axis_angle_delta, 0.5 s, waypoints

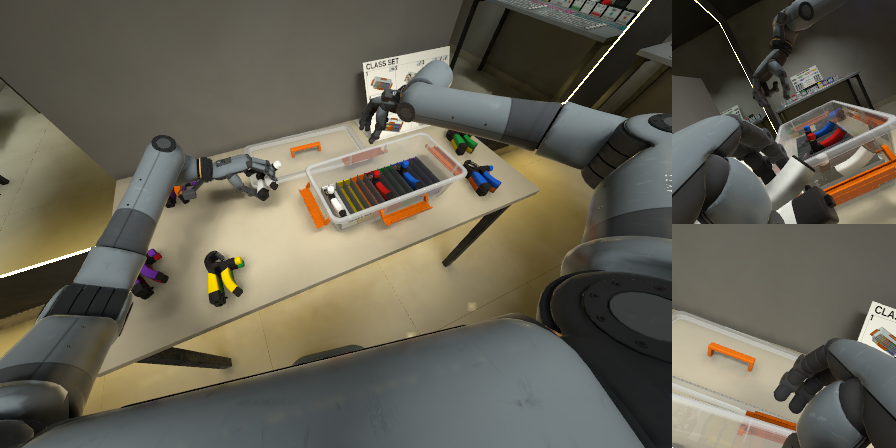R 697 -235 240, 2 32 -95, 100 6 4, 44, tips 17 16 123, 26 77 125, 6 77 125, -13 40 67. L 624 98 160, -7 -56 -83, -28 81 -52, 53, tips 16 -12 124, 27 -84 125, 6 -79 124, -13 -42 57. Base. Camera 120 -14 655, 55 -11 -83, -20 -98 0

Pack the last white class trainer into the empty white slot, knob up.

right position: 0.8 12.0 4.4; rotation: 0.73 0.36 -0.58 18.5; thumb: 0.0 -0.1 0.0; index: 0.0 0.0 0.0; middle: 0.0 0.0 0.0; ring: 0.0 0.0 0.0
left position: 1.1 -9.4 3.2; rotation: -0.97 0.06 -0.22 18.4; gripper: 3.9; thumb: 0.3 -3.2 -0.7; index: -0.1 1.7 -0.2; middle: 0.0 1.7 -0.5; ring: 0.0 0.1 0.0
base: 0.0 0.0 0.0
